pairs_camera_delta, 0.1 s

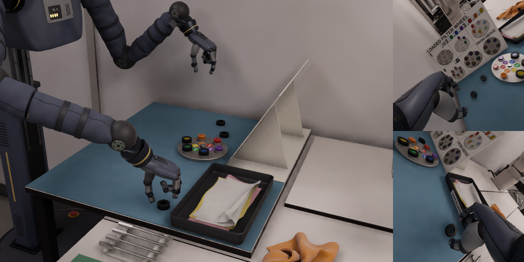R -85 170 1159, -2 91 41, 94 -12 31, 30, tips 15 16 125, 15 77 125, 6 44 74, -10 41 66, -21 39 59. L 26 -222 1607, -2 91 41, -92 -17 34, 27, tips 15 -18 125, 15 -76 126, 6 -43 74, -10 -40 66, -22 -39 59. Base. Camera 670, 2 -91 -41

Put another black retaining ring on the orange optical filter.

R: position x=+0 y=+2 z=+1 grip=+1 thumb thumb_x=+0 thumb_y=-1 thumb_z=+0 middle middle_x=+0 middle_y=+0 middle_z=+0 ring ring_x=+0 ring_y=+0 ring_z=+0 little little_x=+0 little_y=+0 little_z=+0 | L: position x=+0 y=+0 z=+0 grip=-1 thumb thumb_x=+0 thumb_y=+0 thumb_z=+0 index index_x=+0 index_y=+0 index_z=+0 middle middle_x=+0 middle_y=+0 middle_z=+0 ring ring_x=+0 ring_y=+0 ring_z=-1 little little_x=+0 little_y=+0 little_z=+0 | base forward=+0 left=+0 turn_left=+0.0
